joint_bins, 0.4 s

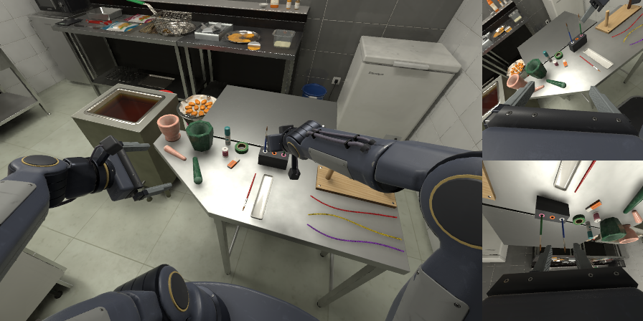R joints -44 37 -16 95 -33 14 29, 571 67 1072, 65 33 -69, -46 89 0, 42. L joints 38 -31 -9 129 41 52 59, 315 337 1138, 77 -24 -59, -54 -73 -41, 110. Torso joints 529. Camera 47 25 1542, 64 20 -74, 30 -95 0

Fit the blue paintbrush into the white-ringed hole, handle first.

done
